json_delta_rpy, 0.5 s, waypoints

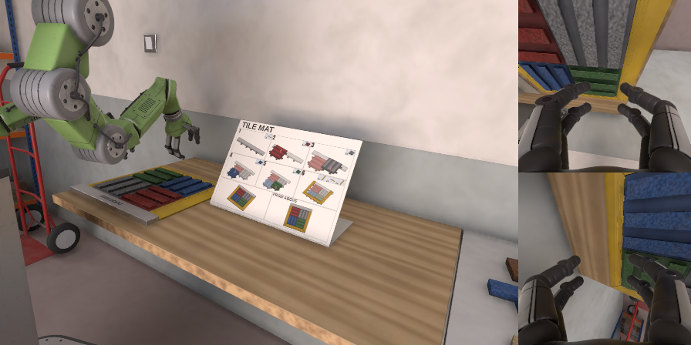R 549 -216 921, 56 -2 -83, -78 34 -53, 69, tips 18 -43 147, 18 42 147, -18 43 146, -18 -42 147. L 441 -25 906, 46 -28 -84, 37 92 -11, 42, tips 18 29 146, 18 -28 147, -18 -29 147, -18 29 147. Base. Camera -549 -751 1227, 93 21 -31, 24 -97 6

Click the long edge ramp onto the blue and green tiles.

{"done": true}
